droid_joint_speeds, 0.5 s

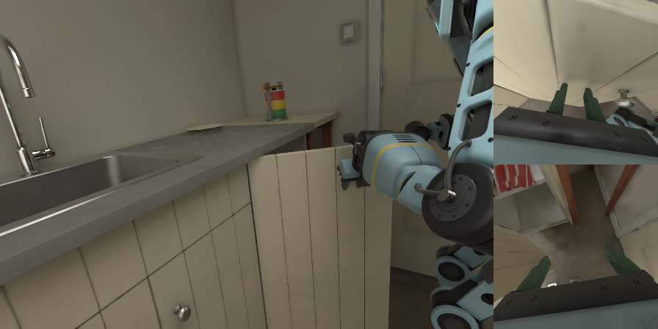R joints -7 18 -11 127 -2 -65 23, 309 -250 677, 49 0 -87, -2 -100 -1, 100. L joints 26 41 -48 131 22 -55 8, 340 83 763, 42 -54 -73, -80 -60 -1, 31. Torso joints 428. Base. Camera 127 837 1064, 60 -75 -26, -79 -60 -12

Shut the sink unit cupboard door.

[0.00, 0.00, 0.00, 0.00, 0.00, 0.00, 0.00, 0.09, 0.01, -0.17, 0.00, -0.06, -0.14, -0.08, 0.07, 0.72, 0.000, 0.000, 0.000, 0.000]
